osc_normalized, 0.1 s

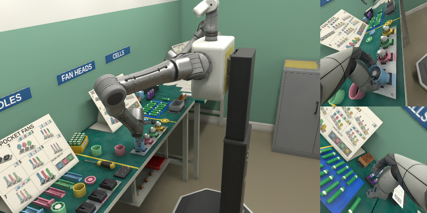R 573 -499 168, 0 0 -100, 96 26 1, 56, tips 13 15 134, 25 87 136, 7 87 136, -11 43 71. L 393 204 63, 0 0 -100, -56 83 0, 48, tips 13 -18 134, 26 -81 135, 7 -82 135, -11 -45 61. Base. Camera -269 1404 863, 37 -84 -40, -92 -39 -4

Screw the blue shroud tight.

[0.000, 0.000, 0.000, 0.000, 0.000, 0.000, -0.09, 0.000, 0.000, 0.000, 0.000, 0.000, 0.000, 0.000, 0.000, 0.000, 0.000, 0.000, 0.000, -0.003, 0.000, 0.001, -0.002, 0.001, -0.337, 0.38, 0.000, 0.000, 0.000, 0.000, 0.000, 0.000, 0.000, 0.000, 0.000, 0.000, 0.000, 0.000, 0.000, 0.000, 0.000]
